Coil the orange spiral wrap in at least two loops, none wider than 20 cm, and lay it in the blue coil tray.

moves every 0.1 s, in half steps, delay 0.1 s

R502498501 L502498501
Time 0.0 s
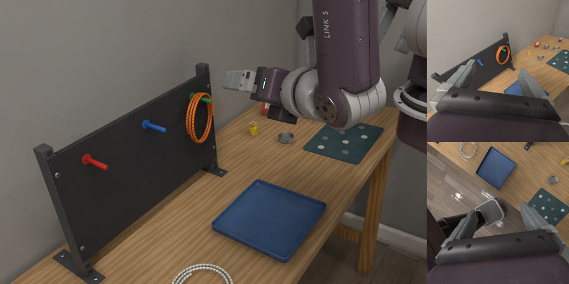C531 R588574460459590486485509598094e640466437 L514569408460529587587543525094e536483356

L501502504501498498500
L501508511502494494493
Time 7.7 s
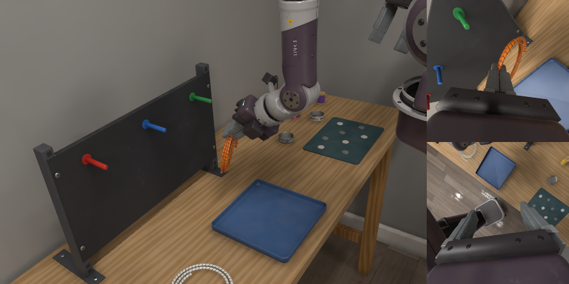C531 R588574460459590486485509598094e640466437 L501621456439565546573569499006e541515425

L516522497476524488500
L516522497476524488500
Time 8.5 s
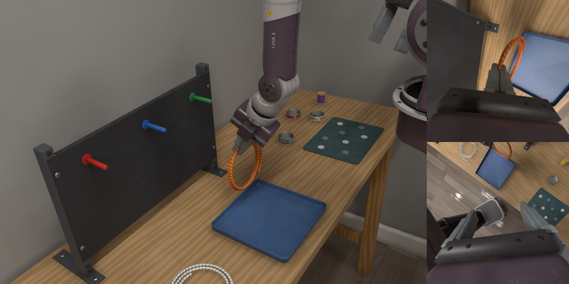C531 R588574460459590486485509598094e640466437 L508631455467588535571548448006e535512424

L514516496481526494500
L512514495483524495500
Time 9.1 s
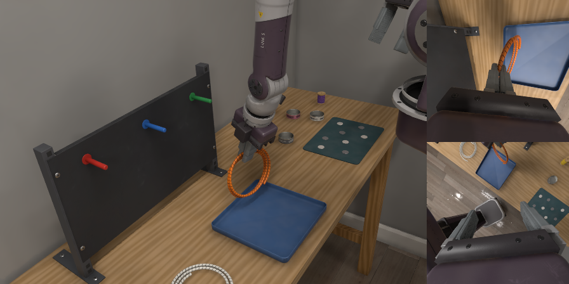C531 R588574460459590486485509598094e640466437 L511636454479594527559534427006e534514425

hold
hold
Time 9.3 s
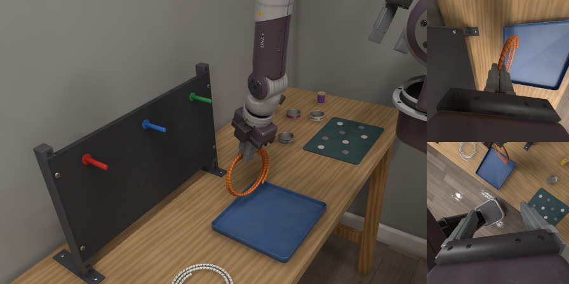C531 R588574460459590486485509598094e640466437 L511636454479594526559533426006e534514425

hold
hold
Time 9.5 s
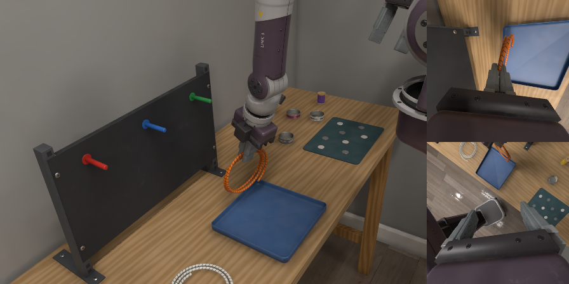C531 R588574460459590486485509598094e640466437 L511636454479594526559533426006e534514425

hold
hold
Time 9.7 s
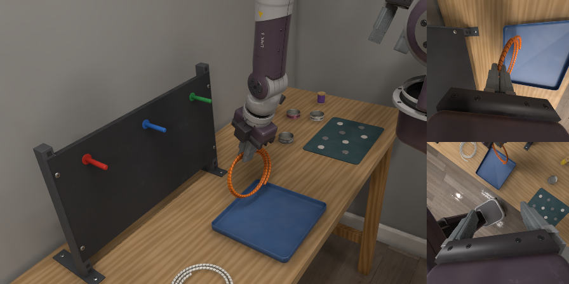C531 R588574460459590486485509598094e640466437 L511636454479594526559533426006e534514425

hold
hold
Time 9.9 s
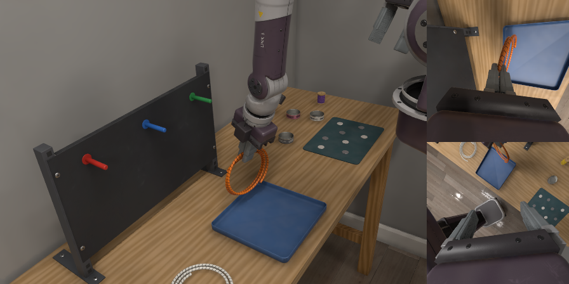C531 R588574460459590486485509598094e640466437 L511636454479594526559533426006e534514425

hold
hold
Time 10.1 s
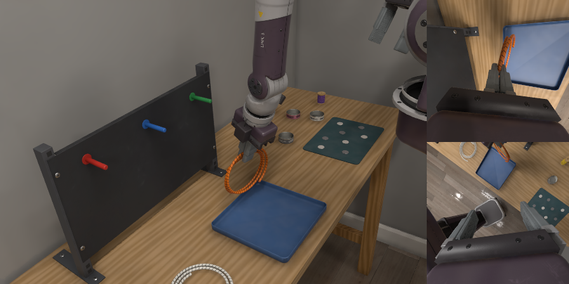C531 R588574460459590486485509598094e640466437 L511636454479594526559533426006e534514425

hold
hold
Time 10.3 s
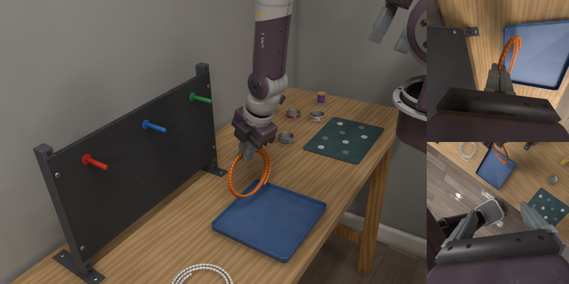C531 R588574460459590486485509598094e640466437 L511636454479594526559533426006e534514425

hold
hold
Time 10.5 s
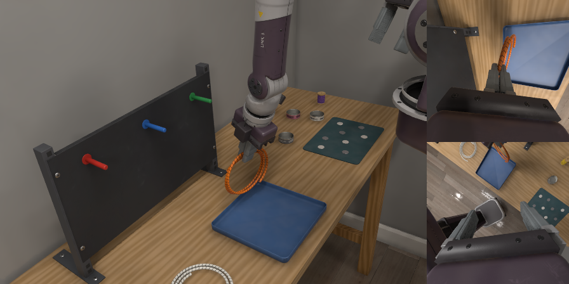C531 R588574460459590486485509598094e640466437 L511636454479594526559533426006e534514425

L508510494
L515526486
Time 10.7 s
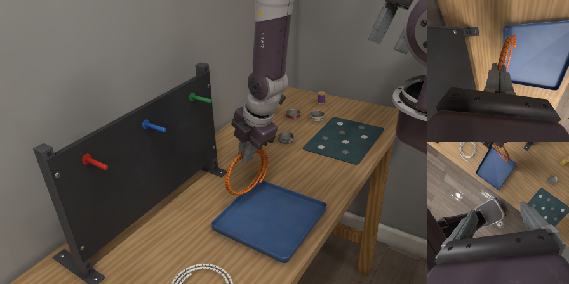C531 R588574460459590486485509598094e640466437 L511636454479594526559534426006e534514425

L525536474502502501500
L536538461503502503500
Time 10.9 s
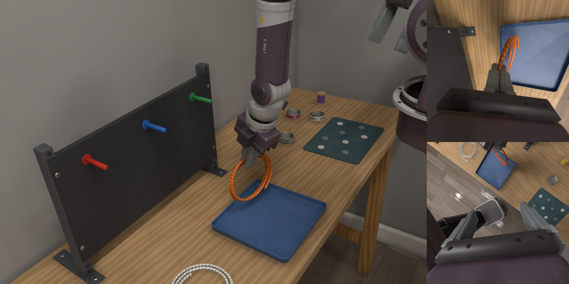C531 R588574460459590486485509598094e640466437 L513640452479594526559533426006e534516425

L541534450506500506500
L545530445506500506500
